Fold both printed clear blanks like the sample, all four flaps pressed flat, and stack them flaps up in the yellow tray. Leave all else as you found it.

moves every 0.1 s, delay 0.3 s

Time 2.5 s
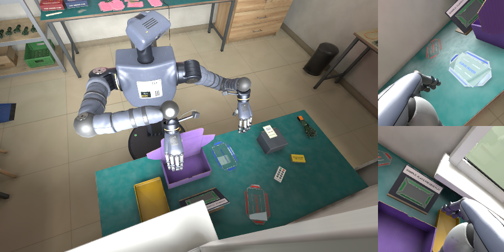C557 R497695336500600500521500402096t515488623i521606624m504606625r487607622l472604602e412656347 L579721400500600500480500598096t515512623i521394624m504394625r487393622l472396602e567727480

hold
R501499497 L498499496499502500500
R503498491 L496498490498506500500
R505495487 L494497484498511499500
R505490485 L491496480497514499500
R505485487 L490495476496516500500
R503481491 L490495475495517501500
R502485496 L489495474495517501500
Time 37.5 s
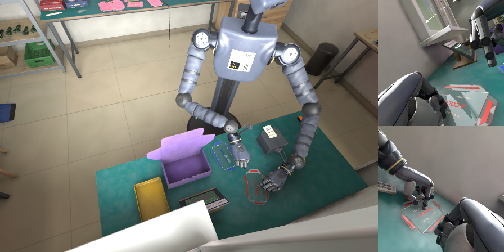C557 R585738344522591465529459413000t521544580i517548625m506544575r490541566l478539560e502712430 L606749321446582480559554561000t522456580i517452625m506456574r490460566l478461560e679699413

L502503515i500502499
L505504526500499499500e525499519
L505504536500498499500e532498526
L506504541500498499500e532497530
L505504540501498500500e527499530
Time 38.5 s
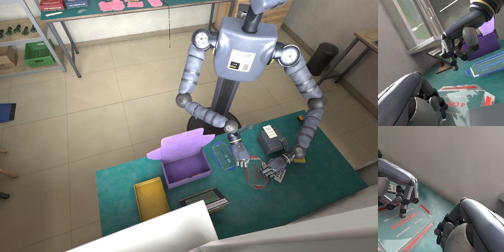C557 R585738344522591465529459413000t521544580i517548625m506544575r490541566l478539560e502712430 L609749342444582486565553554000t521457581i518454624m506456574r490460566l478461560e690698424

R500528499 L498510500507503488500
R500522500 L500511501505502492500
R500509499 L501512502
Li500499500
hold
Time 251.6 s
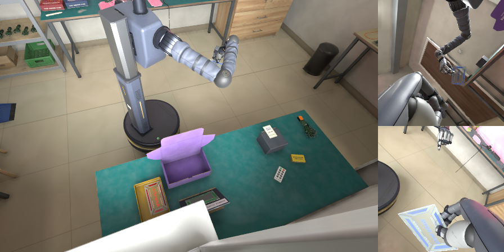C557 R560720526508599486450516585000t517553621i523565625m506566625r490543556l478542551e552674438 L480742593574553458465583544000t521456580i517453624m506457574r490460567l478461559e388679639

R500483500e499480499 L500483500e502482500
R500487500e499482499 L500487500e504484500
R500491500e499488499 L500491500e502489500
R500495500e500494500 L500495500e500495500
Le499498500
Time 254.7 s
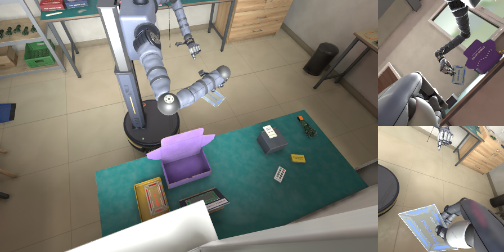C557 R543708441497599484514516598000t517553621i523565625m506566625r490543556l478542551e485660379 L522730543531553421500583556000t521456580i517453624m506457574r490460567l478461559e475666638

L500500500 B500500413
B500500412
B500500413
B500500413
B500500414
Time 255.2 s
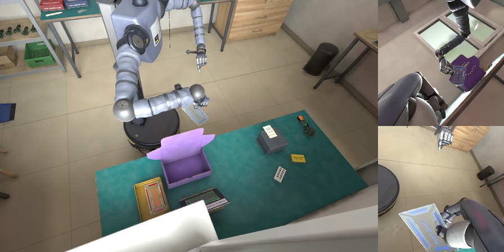C557 R516708409493599486545516588000t517554621i523565625m506566624r490543556l478542551e441660368 L529729512504553415518583553000t521456580i517453624m506457574r490460567l478461559e514666617

B500500414
B500500416
B500500418
B500500420
B500500422
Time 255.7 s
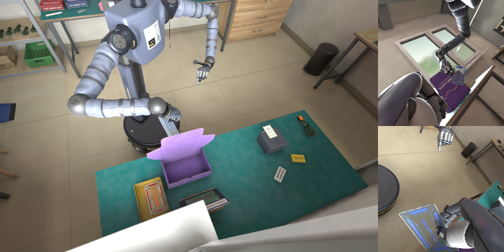C557 R480708387489599489570516569000t517554621i523565625m506566624r490543556l478542551e396660372 L525729480477553418534583544000t521456580i517453624m506457574r490460567l478461559e544666585

B500500425
B500500429
B500500432
R501499500 B500500436
B500500439
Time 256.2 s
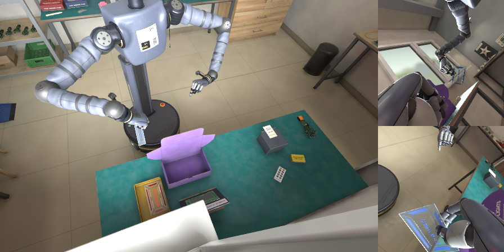C557 R443708378486599493587516546000t517554621i523565625m506566624r490543556l478542551e358660389 L513729454455553428545583533000t521456580i517453624m506457574r490460567l478461559e562666548

L501500501 B500500444
B500500448
B500500453
B500500457
B500500462
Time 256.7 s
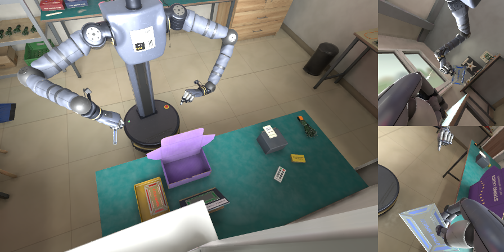C557 R413708379485599496596516525000t517554621i523565625m506566624r490543556l478542551e332660409 L499729437439553441551583522000t521456580i517453624m506457574r490460567l478461559e568666516

B500500468
R501500500 B500500473
B500500478
B500500484
R501500500 L501500501 B500500490
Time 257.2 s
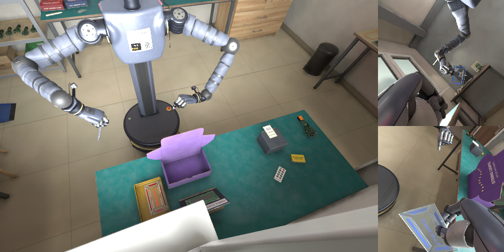C557 R394708383484599499598516511000t517554621i523565625m506566624r490543556l478542551e318660425 L488729428431553450554583514000t521456580i517453624m506457574r490460567l478461559e567666495

B500500495
B505500498
B518500500
B534500501
L501502495500500500500 B546500501
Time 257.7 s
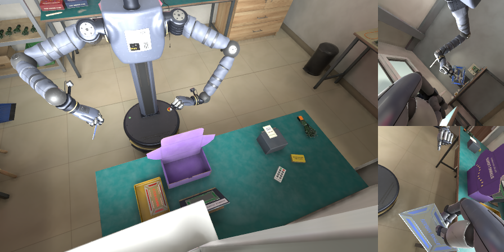C557 R389708384484599499599516506000t517554621i523565625m506566624r490543556l478542551e314660431 L484729426429553453554583512000t521456580i517453624m506457574r490460567l478461559e566666487

B554500501
B556500501
B552500501
B543500501
B530500501
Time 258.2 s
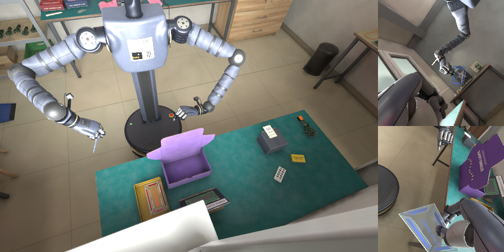C557 R396708363484599499599516506000t517554621i523565625m506566624r490543556l478542551e320660414 L491730405429553453555583511000t521456580i517453624m506457574r490460567l478461559e572666470

B515500500
hold
hold
hold
hold
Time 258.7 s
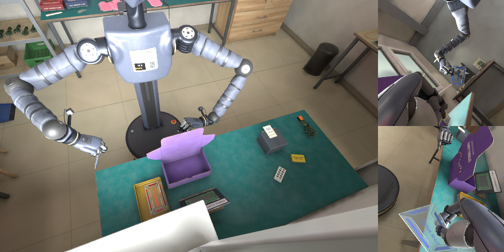C557 R402708346484599500598516507000t517554621i523565625m506566624r490543556l478542551e326660394 L497730388429553453554583512000t521456580i517453624m506457574r490460567l478461559e578666451

hold
hold
hold
R509500494498499496500
R519501486497498492500
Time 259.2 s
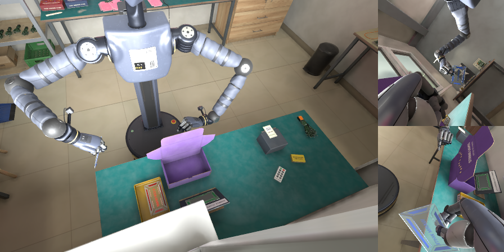C557 R401708347484599499599516507000t517554621i523565625m506566624r490543556l478542551e326660394 L496730389429553453555583511000t521456580i517453624m506457574r490460567l478461559e578666451

R527501479496496489500
R533501475495495487500
R537501473494495485500
R538502472493496484500
R539503471493496484500
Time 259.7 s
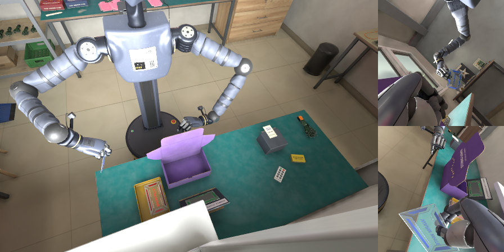C557 R410708341497600494599504510000t517554621i523565625m506566624r490543556l478542551e329665391 L496730389430553453555583511000t521456580i517453624m506457574r490460567l478461559e578666451

R539504471493495484500
R540504471493495484500
R540505472493495484500
R540506473493496484500
R540509475493496484500
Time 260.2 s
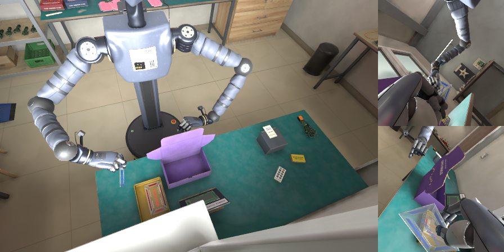C557 R432709325527595484595477520000t517554621i523565625m506566624r490543556l478542551e343678383 L496729389430553453555583511000t521456580i517453624m506457574r490460567l478461559e578666451

R540514477493495483500
R540518480494495483500
R535522484495496485500
R528523488496498487500
R517520492498499490500
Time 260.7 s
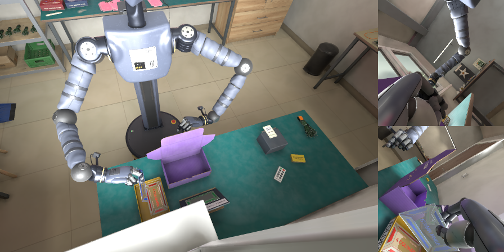C557 R455714311556580477582452533000t517554621i523565625m506566624r490543556l478542551e365691377 L496729389430553453555583511000t521456580i517453624m506457574r490460567l478461559e578666451

R509515496499500493500
R503508498
hold
R500500500
hold
